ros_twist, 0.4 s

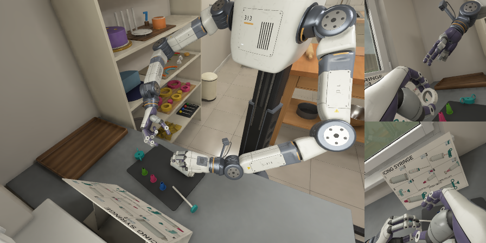R 584 -82 267, -12 85 -51, 94 -6 -33, 53, tips 15 13 125, 24 81 126, 6 80 125, -10 40 66, -22 39 59. L 563 -6 175, 29 -75 -60, -61 33 -72, 32, tips 16 -22 124, 23 -69 125, 6 -70 125, -10 -43 56, -22 -42 51. Camera 840 399 787, -47 -61 -64, -76 65 -6

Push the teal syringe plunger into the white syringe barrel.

right_twist: {linear: {x: 0.049, y: 0.026, z: -0.035}, angular: {x: -0.90, y: -0.33, z: 0.13}}
right_gripper: {position: 0.052}
right_thumb: {thumb_x: 0.000, thumb_y: 0.000, thumb_z: 0.000}
right_index: {index_x: 0.000, index_y: 0.000, index_z: 0.000}
right_middle: {middle_x: 0.000, middle_y: 0.000, middle_z: 0.000}
right_ring: {ring_x: 0.000, ring_y: 0.000, ring_z: 0.000}
right_little: {little_x: -0.001, little_y: 0.000, little_z: 0.002}
left_twist: {linear: {x: 0.031, y: -0.084, z: -0.193}, angular: {x: 1.00, y: 0.22, z: 0.15}}
left_gripper: {position: 0.017}
left_thumb: {thumb_x: -0.001, thumb_y: -0.005, thumb_z: -0.002}
left_index: {index_x: 0.000, index_y: 0.002, index_z: -0.002}
left_middle: {middle_x: -0.001, middle_y: 0.004, middle_z: -0.001}
left_ring: {ring_x: 0.000, ring_y: 0.000, ring_z: 0.000}
left_little: {little_x: 0.000, little_y: 0.000, little_z: 0.000}
